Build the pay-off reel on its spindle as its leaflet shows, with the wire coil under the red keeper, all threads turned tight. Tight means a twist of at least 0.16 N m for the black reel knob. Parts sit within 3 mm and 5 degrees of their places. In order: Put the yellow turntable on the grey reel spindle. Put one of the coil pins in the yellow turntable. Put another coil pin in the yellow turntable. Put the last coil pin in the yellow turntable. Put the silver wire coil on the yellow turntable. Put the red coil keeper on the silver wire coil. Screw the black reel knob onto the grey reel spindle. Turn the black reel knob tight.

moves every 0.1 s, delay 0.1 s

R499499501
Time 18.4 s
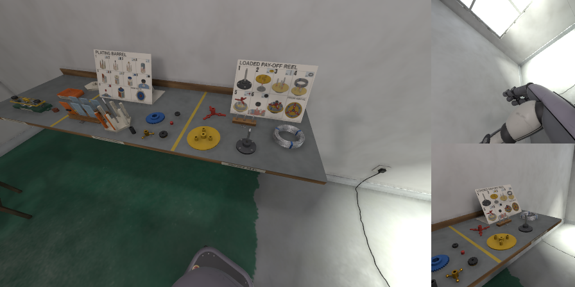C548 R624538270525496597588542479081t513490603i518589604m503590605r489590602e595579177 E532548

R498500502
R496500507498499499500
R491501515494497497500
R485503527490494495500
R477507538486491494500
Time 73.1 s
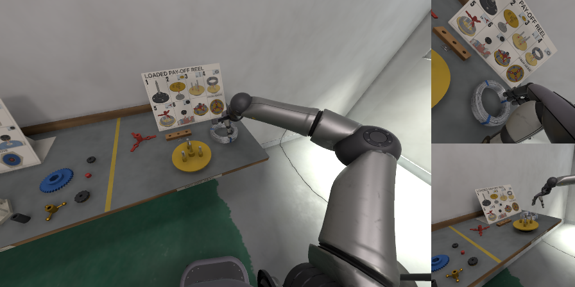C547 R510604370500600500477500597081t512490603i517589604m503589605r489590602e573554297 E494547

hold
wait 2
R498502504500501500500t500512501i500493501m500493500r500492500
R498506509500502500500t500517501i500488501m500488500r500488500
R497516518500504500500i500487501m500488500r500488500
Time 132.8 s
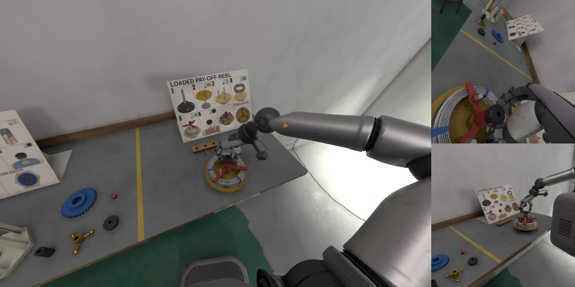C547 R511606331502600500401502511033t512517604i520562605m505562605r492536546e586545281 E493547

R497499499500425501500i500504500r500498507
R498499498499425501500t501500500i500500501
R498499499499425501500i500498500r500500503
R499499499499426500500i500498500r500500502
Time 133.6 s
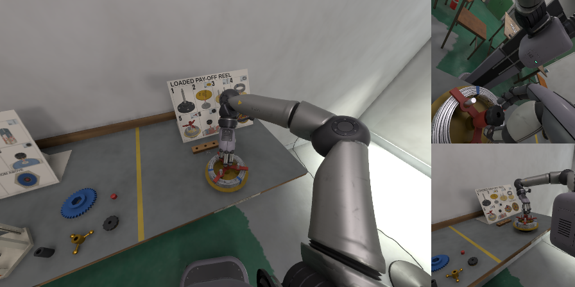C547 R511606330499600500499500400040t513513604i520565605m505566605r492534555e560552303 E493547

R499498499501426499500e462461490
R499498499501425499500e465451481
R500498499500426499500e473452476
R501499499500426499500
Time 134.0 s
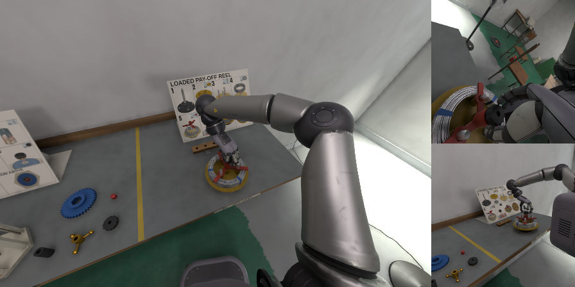C547 R511606330499600501573501432040t513513604i520565605m505566605r492534555e548543301 E493547

R501499499500426499500e506471479
R501499499500426499500
R500499499500426499500
R499499499500426499500
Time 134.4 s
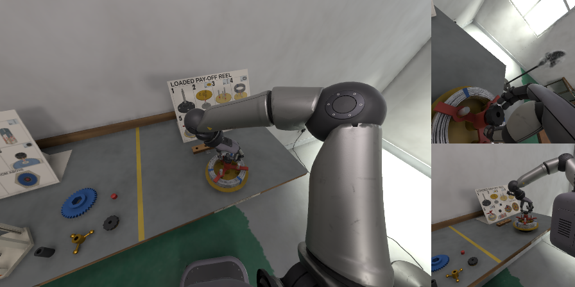C547 R512606330500600500600500509040t513513604i520565605m505566605r492534555e548532294 E493547

R499499499500426500500
R499499499500426500500
R499499499500426500500
R499499499500426500500
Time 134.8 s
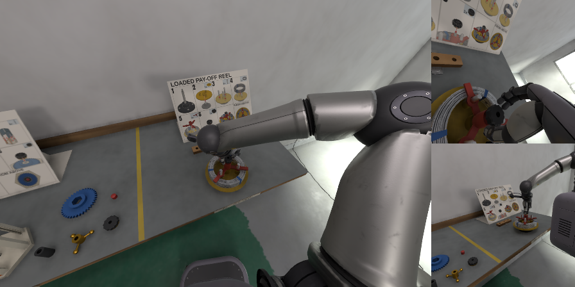C547 R512606331500600500560500580040t513513604i520565605m505566605r492534555e562530288 E493547

R499499499500426500500
R500499499500429500500
R500499500501433500500t500501500i500499500m500498500
R499500500501449500500t500505500i500495500m500495500
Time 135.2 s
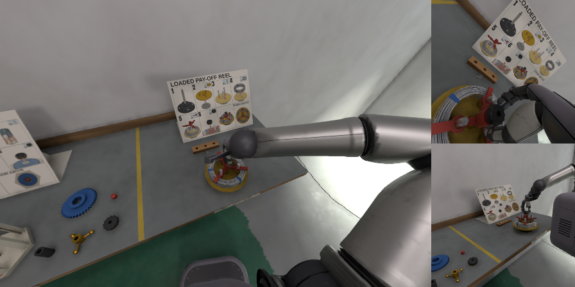C547 R511606330500600499481501598040t513513604i520565605m505566605r492534555e583539280 E493547

R499501501501470500500
R499502501501487500500i500495500m500495500
Rt500504500i500495500m500495500
Ri499500500m500495500
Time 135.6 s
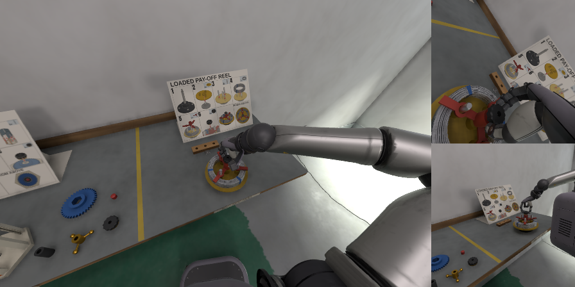C547 R511606330500600500441500580031t513517604i520561605m505561605r492534555e590545277 E493547

R500500499t499500500i500499500m500499500
Rt500511498i499494499m500495498r500500499
Rt501521494i499488497m500490496r500500498
R499500499500506500500t503527491i498485496m500486494
R499500499500523500500t502525491r500500497e491491504
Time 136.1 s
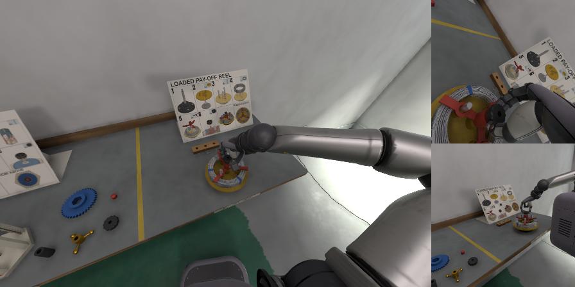C547 R511606330500600500440500580026t513520604i520559605m505559605r492534554e590546277 E493547

R499500499500542500500t502526491i498484496m500485495
R499500499500558500500r500500498
R499499500500568500500m499485494r500500498
R500500500501572500500i498485495r500500498
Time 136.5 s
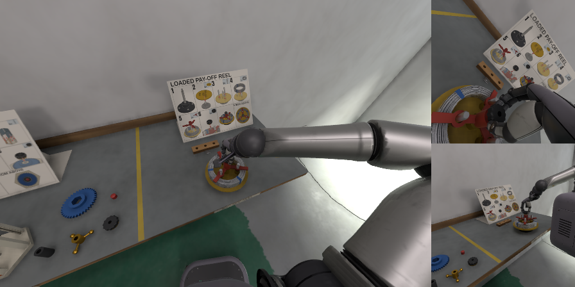C547 R511606330500600499481501598025t513521604i520558606m506559605r492534551e585540279 E493547

R500500499501574499500
R500499499501574499500r500500498
R500499499501575499500
R500499499501575500500
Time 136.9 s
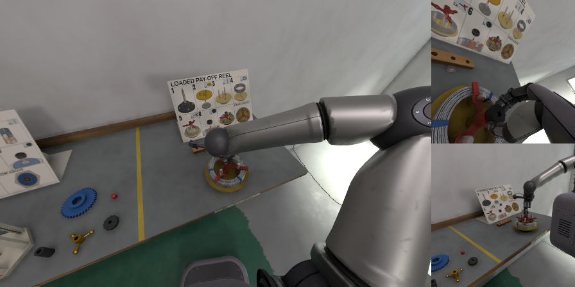C547 R512606331500600500560500580025t513520604i521557605m505558605r492534549e565530287 E493547

R500499499501574500500t503527490m500487495r500501499
R500499499500574500500
R500499498500573499500
R500499498500574499500
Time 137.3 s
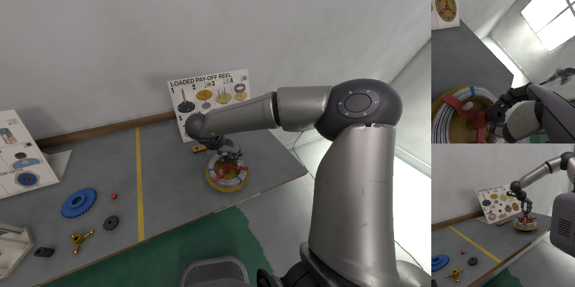C547 R512606330499600500600501509025t513520604i521557605m505558605r492535548e549531293 E493547

R500499498500573499500i498487496r500501499
R500499498500574500500
R500499498500574500500
R500499499500574500500
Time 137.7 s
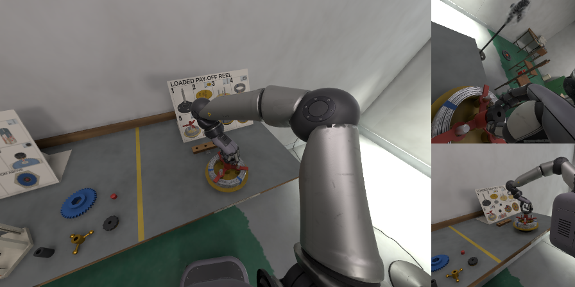C547 R512606330500600500574500432025t512520604i521557605m505558605r492536547e543536298 E493547

R500499499500574500500e529512504
R500499498501574500500e547518502
R500499498500574500500e562526498
R500499498500574500500e570531492
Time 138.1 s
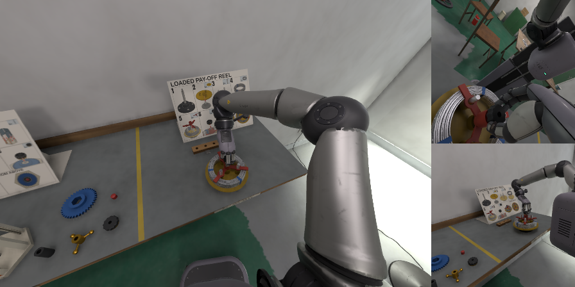C547 R512606330500600501499501400025t512520604i521557605m505558605r492536547e551541300 E493547

R500499499500574500500t505527490i497487496r500501500e569528483
R500499499500574500500e566522474
R499499499500575501500
R499499499501575501500
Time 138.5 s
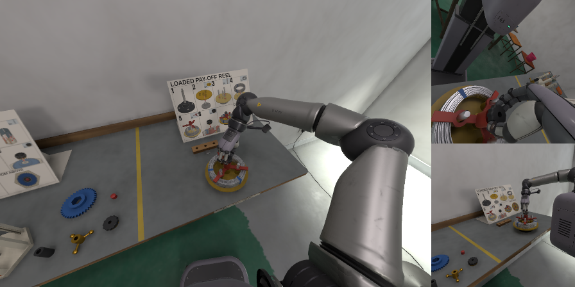C547 R512606330501600500426501433025t512520604i520557605m505558605r492536547e572549296 E493547

R500499499501574501500
R499499499501574501500
R499499499501572501500t503523492i499487496m500488496
R499498499501555501500t501510498i499494499m500495499
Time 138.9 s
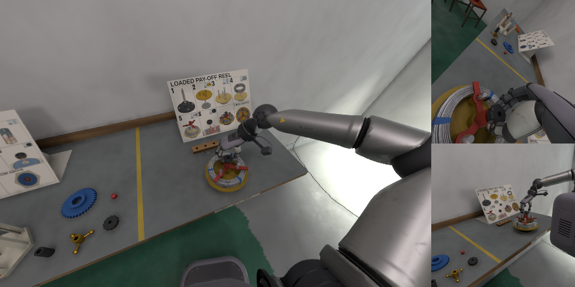C547 R511606331501600500401501511025t513521604i520558605m505558605r492537547e586547283 E493547

Rt500499500i500501500m500501500
R499498499501495500500t500498500i499502500m500502500
R500498499501465500500t501497500i500503500m500503500
R500499499500443500500t501497500i500504500m500504500
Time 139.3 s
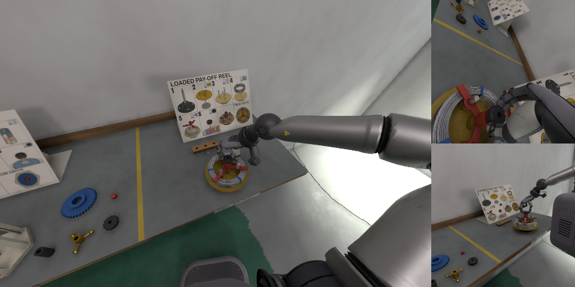C547 R511606330501600500408501540030t513518604i520560605m505560605r492537547e586538276 E493547

R500499500500433500500t500494500i500506500m500506500r500499503
R499499500500430500500t499496500r500498505
R498499499500430501500i500502500m500502500r500498505
R498499499499430501500m500499500r500498505
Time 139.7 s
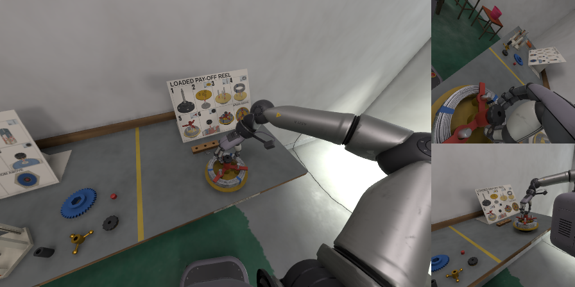C547 R511606330501600500405501469040t513513604i520565605m505566605r492535550e584549286 E493547

R499499499499430501500r500499504
R499499499499430500500
R499499499500430500500
R499500499500430499500
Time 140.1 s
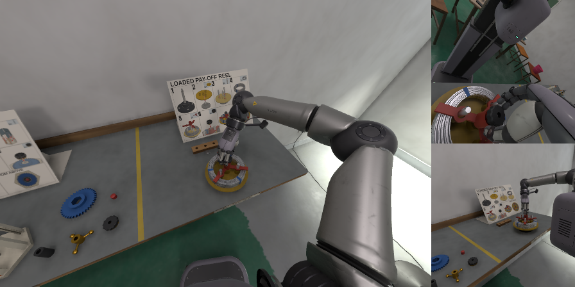C547 R511606330500600500455500411040t512513604i520565605m505565605r492534555e570552298 E493547

R499499499500430499500
R499500499500430499500e462490508
R498499499500431499500t500503500i500497500m501497500e463476499
R499500498500448499500t500505500i500495500m501495500e471472495
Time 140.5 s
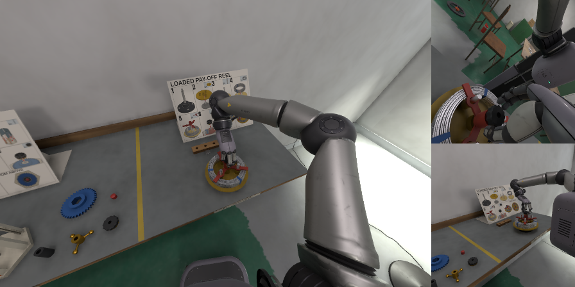C547 R511606330499600500531500405040t512513604i520565605m505565605r492534555e557552304 E493547

R500500498500469499500i500495500m500495500
Rt500504500i500495500m500495500e492488496
Rt500501500i500495500m500495500
R500500500t500499500i500494500m500495500
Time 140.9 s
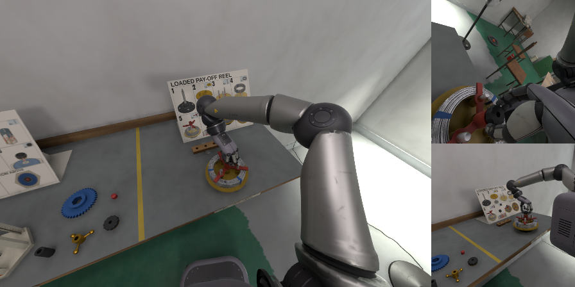C547 R512606330500600500563500423030t512517604i520559605m505559605r492534555e550545302 E493547

Ri500494500m500497500
Rt501509499i499496499m500496499
Rt502521495i499492497m500492496r500500498
Rt503531490i498487495m499487494
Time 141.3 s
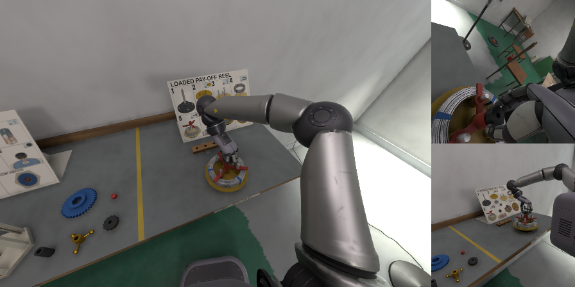C547 R512606330500600500563500423028t512516605i520556606m505557606r492534555e549545302 E493547

R499500500t504535486i498484494m499484492r500500497
R499500500500509500500t505533487i498483494
R499500500501530500500t505534486i497482493m499482492r500500498
R500500500501552500500r500500498
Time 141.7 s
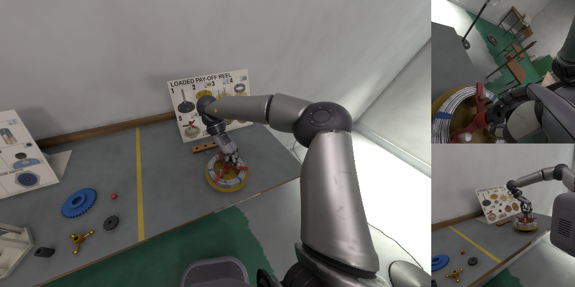C547 R511607330500600500560500420025t511519604i521556605m505556605r492534552e549545302 E493547

R500500500501566500500r500500498
R500500500500572500500
R499500500500573501500r500500498e548510489
R500500500500574501500e559519485
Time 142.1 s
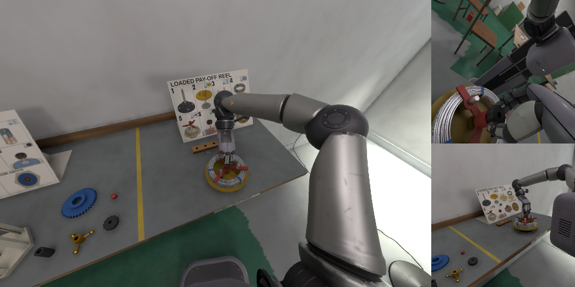C547 R512607330501600501493501400025t511519604i519557605m503556605r492534550e556546301 E493547

R500500500500574501500
R500500500500574501500i499481493r500501499e558509470
R500500500500574501500
R500500500500574501500
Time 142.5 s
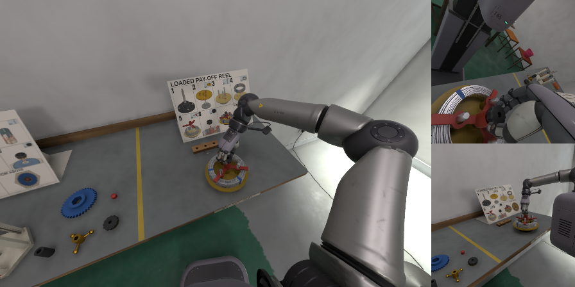C547 R511607331501600501422501437024t512520604i519557605m503556605r492534548e574549295 E493547

R501500500500574501500
R500500500500565501500r500501499
R500499500500544502500
Rt513531488
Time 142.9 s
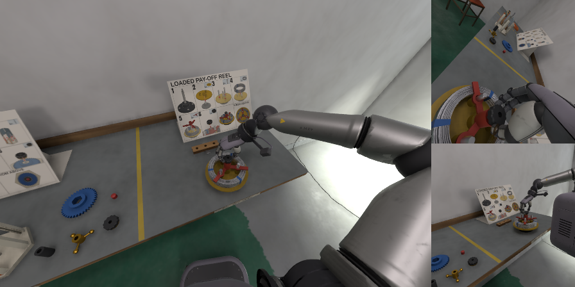C547 R511607331501600500401501511022t504521603i522555605m503557605r492535548e586545283 E493547

Rt515532487i496483494r499501499
hold
R501499501501501499500t516532487m501480491
hold
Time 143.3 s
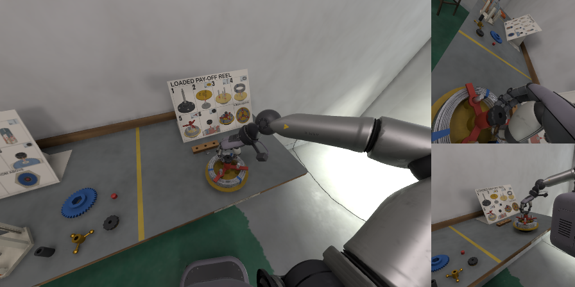C547 R511607330499600499402499522022t504521603i522554605m503557605r491536547e587543280 E493547

Rt517532486i496482493
Rt514528490i496484495m502483493
R500499501t506512497i498493498m501493497
R500498501t498500500i499500500m500501500
R500494501t498498500i500502500m499502500
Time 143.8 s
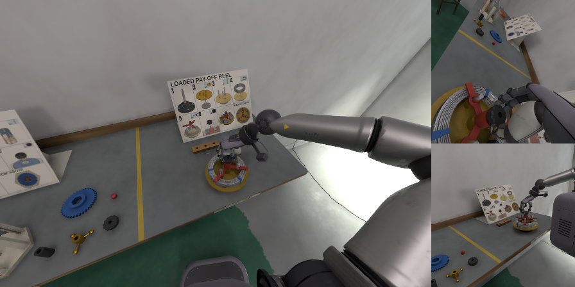C547 R511606330499600500403500522023t506521603i522555605m503557606r491536547e587543279 E493547

R500487501t499497500i500503500m499503500
R500477500501499499500t500496500i500503500m499503500
R500468497501498499500t503491500i500509499m501509499r500499503
R501464492503494500500t505490501i498513500m502510500r501498505
